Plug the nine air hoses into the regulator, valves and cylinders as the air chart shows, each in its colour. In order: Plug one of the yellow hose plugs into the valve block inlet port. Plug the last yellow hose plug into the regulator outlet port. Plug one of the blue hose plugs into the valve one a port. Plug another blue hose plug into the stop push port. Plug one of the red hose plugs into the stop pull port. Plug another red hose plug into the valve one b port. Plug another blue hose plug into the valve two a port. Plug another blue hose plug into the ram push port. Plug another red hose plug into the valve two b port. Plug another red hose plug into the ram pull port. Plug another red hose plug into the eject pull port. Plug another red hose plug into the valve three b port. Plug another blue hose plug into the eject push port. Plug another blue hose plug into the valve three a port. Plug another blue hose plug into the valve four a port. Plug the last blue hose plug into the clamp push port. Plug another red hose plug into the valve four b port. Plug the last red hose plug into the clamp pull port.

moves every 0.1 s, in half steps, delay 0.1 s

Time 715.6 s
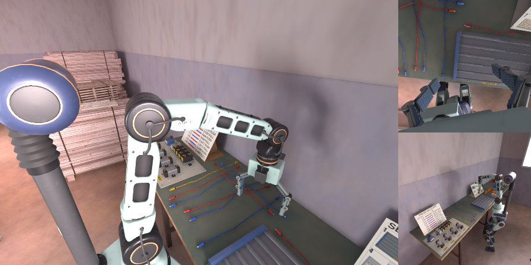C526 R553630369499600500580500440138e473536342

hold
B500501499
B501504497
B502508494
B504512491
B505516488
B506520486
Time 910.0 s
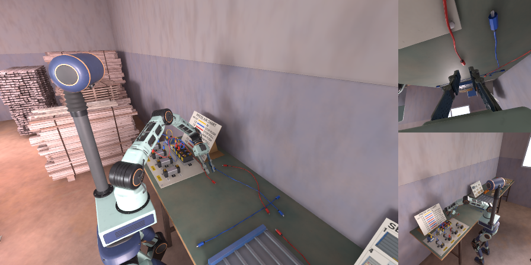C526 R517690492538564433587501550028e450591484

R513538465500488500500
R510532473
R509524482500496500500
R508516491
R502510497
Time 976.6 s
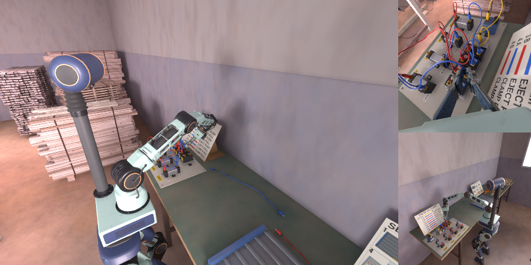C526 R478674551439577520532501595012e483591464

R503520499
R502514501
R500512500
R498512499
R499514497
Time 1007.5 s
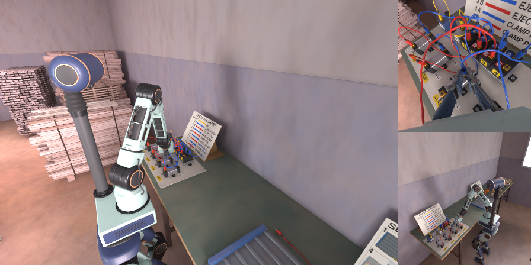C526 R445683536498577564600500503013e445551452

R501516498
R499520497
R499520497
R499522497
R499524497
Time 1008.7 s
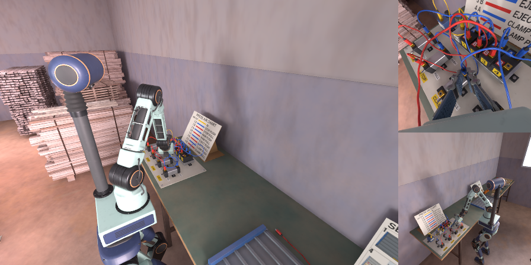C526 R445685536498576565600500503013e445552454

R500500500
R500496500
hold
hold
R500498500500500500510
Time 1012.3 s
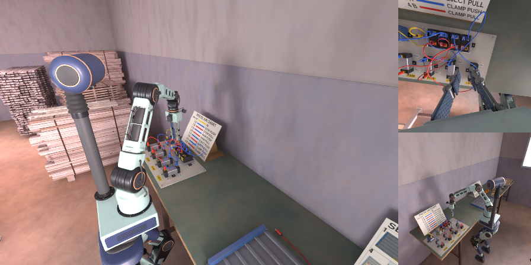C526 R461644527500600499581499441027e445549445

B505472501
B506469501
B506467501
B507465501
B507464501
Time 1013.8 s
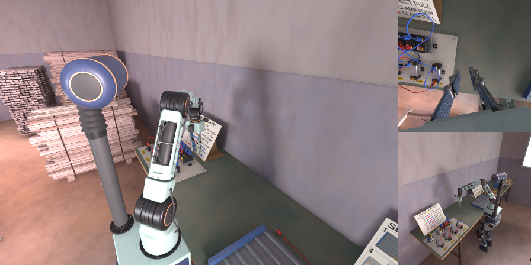C526 R497644486500600499582499442027e482549404

B504480500
B503484500
B502488501
B501492501
hold
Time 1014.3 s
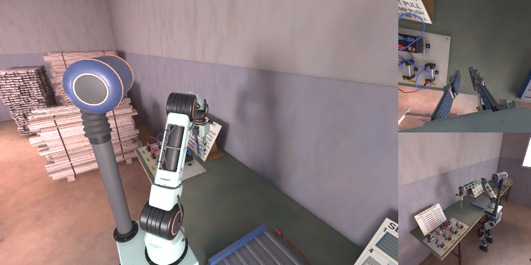C526 R502644480500600499582499442027e487549397

hold
hold
hold
hold
R518500487495514504505
R534502472491528506500
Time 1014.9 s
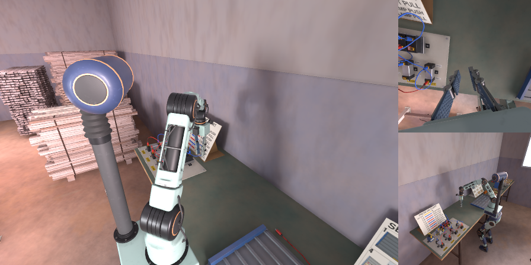C526 R502644479500600499581499441027e487549398

R554514461491532511500
R564526453490532512500
R571534448490532512500
R573536442490534512500
R573536438490534512500
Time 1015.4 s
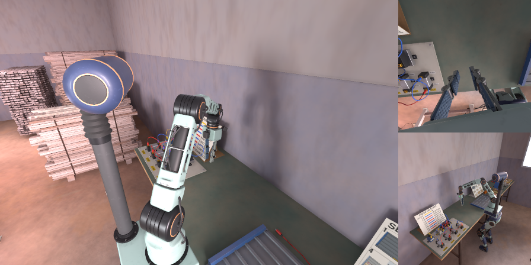C526 R518650467488599491560500420032e496551397

R574532436491534513500
R573530435494532513500
R573528430494534513500
R572524432494534513500
R573522430496534514500
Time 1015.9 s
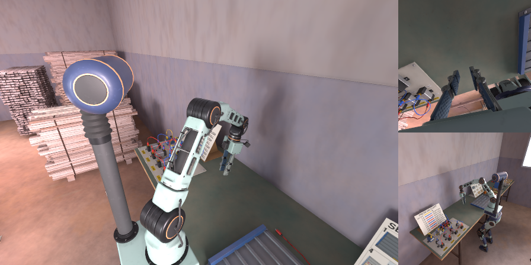C526 R538658450473596490531499405032e509555393

R571522429499534513500
R572520428499534513500
R572520428499532513500
R572520428499532513500
R572520425500534514500
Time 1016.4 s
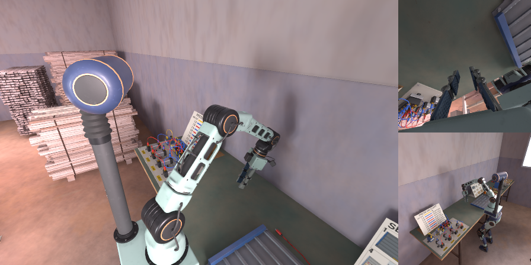C526 R557664430458591500500500400032e523560387

R572520428501534513500
R572522428501534513500
R572522428503534514500
R572524428505534515500
R570524428506532516500
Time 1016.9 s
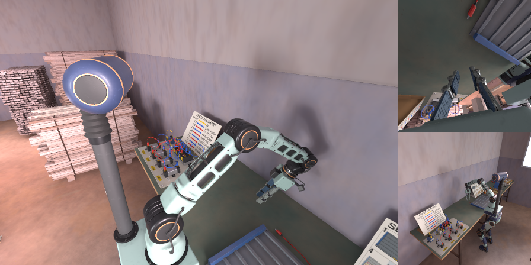C526 R577669411449584517468499405032e539571376

R569526430509532515500
R565528432509532515500
R558536435511532516500
R549542441511532516500
R541546448510532514500
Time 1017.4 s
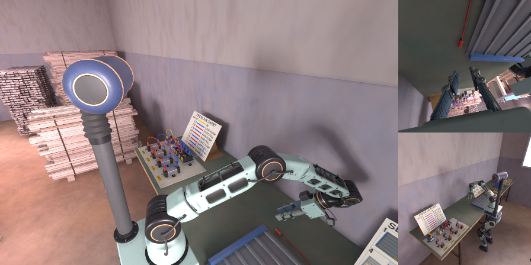C526 R594677393445573539442500419032e554591360

R530548453511530512500
R521542464511526509500
R515532474508520505500
R507518485503512502500
R500508496502506501500
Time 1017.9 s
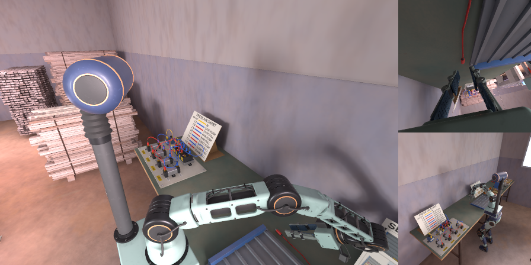C526 R601688382449564558424499435032e559603349

R500502500
hold
hold
hold
hold
R491516513498494499503
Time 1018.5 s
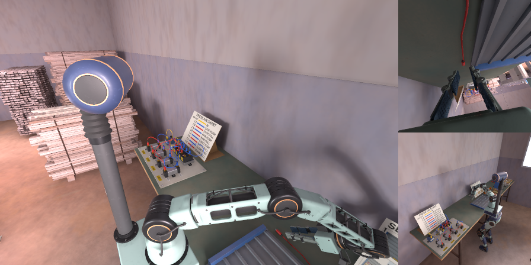C526 R601688382450564559423500436032e558602349

R481532526498488499500
R476540534500486500500
R475540532500484500500
R479534525500488500500
R485524519
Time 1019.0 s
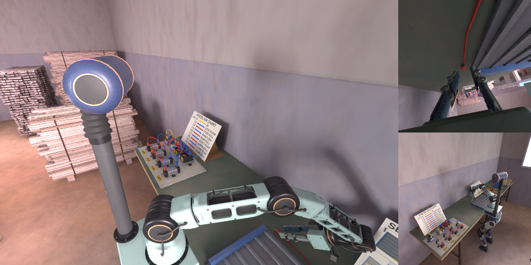C526 R596697389444564553431500427035e560607355

R492516509
R496510502
R500508500
R500508500
R500508500498500499465
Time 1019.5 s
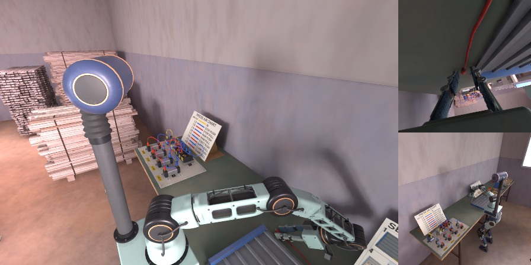C526 R594700391443564552432500427035e560608355

hold
hold
hold
hold
hold
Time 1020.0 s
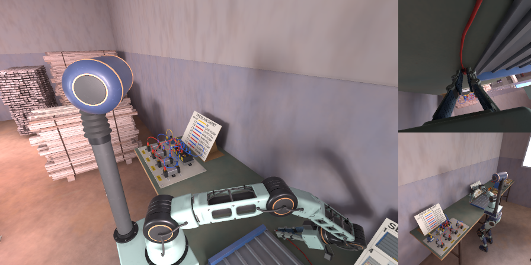C526 R594700391444564552432499427013e560608355

hold
hold
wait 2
R501478503498496496500
R495452508494492494500
R484432525490482489500
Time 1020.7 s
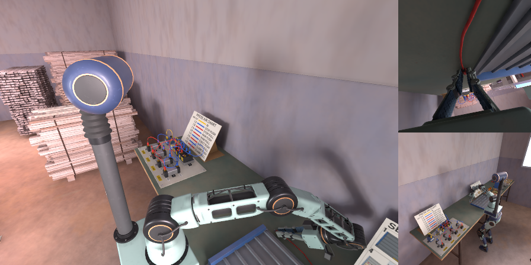C526 R594697391444566550433500426013e558602357

R471432541486472484500
R462438559486468481500
R455446566487468482500
R452450571489468484500
R450454575492468483500
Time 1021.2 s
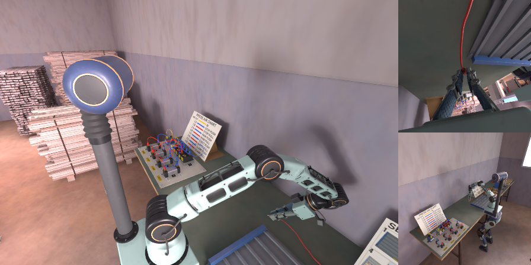C526 R585681405445579528454500411013e546580373

R447456580495466482500
R445458581495466482500
R446460584495468482500
R446462584496468483500
R443464585496468483500
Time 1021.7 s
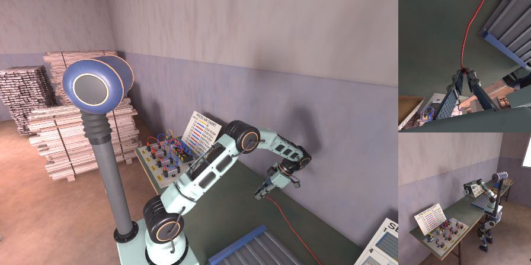C526 R570670426454589508483500401013e530567387

R440466585499468483500
R439466584500468481500
R438468582502468482500
R437470580503468481500
R437472580503468481500
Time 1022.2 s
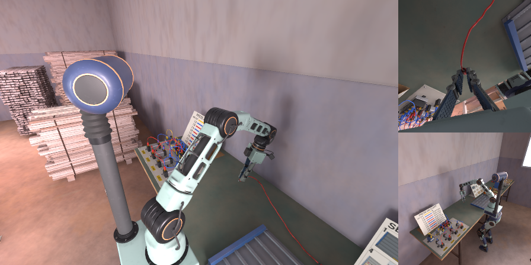C526 R554661449470595495514500401013e515560397

R432472580505468482500
R430474579507468481500
R429476578509468482500
R427478577509470482500
R424480577510470480500
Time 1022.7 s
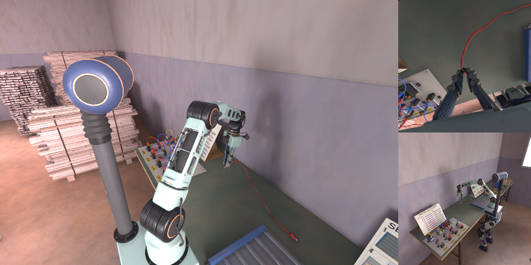C526 R535654470489599494543500410013e500556402

R422480574512470481500
R420482572514468483500
R421484571514468483500
R417486570515470484500
R415488569517470485500
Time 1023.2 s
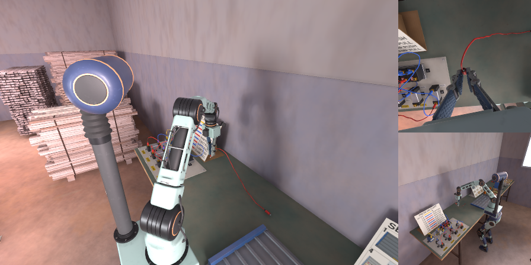C526 R514649490507600505567499426013e487555405

R416490568517470485500
R415490566519470486500
R414492568519470489500
R415492566519470489500
R417496566519470489500
